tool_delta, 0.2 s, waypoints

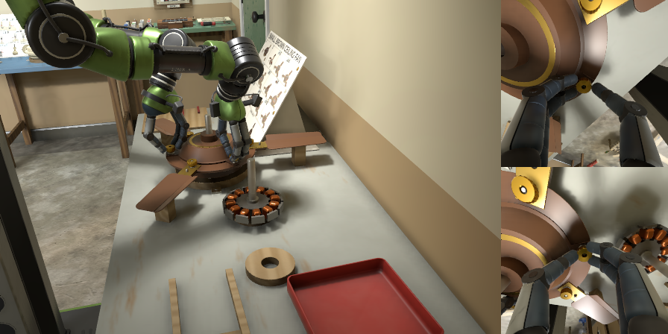R -56 438 944, 5 100 -5, 58 -6 -81, 11, tips 0 -17 144, 12 11 146, -12 11 146. L -219 436 1005, 5 100 3, -79 6 -62, 20, tips 0 19 146, 12 -18 147, -12 -18 147. Base. Camera 526, -2 45 89, 100 4 0

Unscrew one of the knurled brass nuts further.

R498500500502504416489t500520491i500486493m500484493 L500501503499500522481t500496500i500505500m500505500 B500500500
